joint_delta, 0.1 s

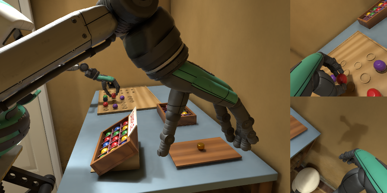R joints 114 82 -75 108 -97 81 -154, 519 -377 216, 0 0 -100, 100 0 0, 96, tips 15 -12 123, 21 106 124, 4 106 125, -13 107 122, -28 104 102. L joints 97 114 -90 108 102 -35 -15, 450 543 68, 24 -1 -97, -97 4 -24, 22, tips 15 -27 124, 24 -64 125, 6 -64 126, -10 -40 61, -21 -39 55. Torso joints 171. Base. Camera 379 -637 377, 21 94 -28, 97 -23 -5

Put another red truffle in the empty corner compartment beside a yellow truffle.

R499499500498500500500500i500500500r500500500 L482442547499440478595486t501492498i500503499m500504498r500500499l500500499 B500500500
